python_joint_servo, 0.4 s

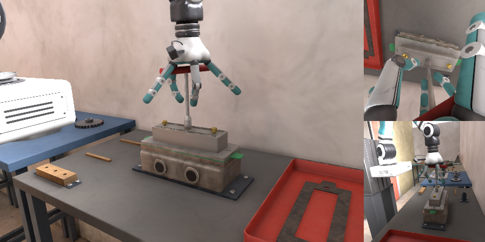R joints 22 14 123 0 43 -71, 458 -156 220, 0 0 -100, 66 76 0, 44, tips 0 -30 147, 113 -37 129, 17 24 147, -17 25 147, -113 -37 129. Torso joints 761. Camera -114 -528 350, 79 55 -27, 56 -83 -4
arm.servo_j([0.376, 0.240, 2.153, 0.002, 0.743, -1.234])
arm.gripper.move(0.044)
arm.move_thumb(0.000, -0.030, 0.147)
arm.move_index(0.113, -0.037, 0.129)
arm.move_middle(0.017, 0.024, 0.147)
arm.move_ring(-0.017, 0.025, 0.147)
arm.move_little(-0.113, -0.037, 0.129)
torso.move(0.761)

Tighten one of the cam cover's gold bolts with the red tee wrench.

arm.servo_j([0.362, 0.221, 2.180, 0.000, 0.742, -0.414])
arm.move_index(0.112, -0.037, 0.130)
arm.move_ring(-0.017, 0.024, 0.147)
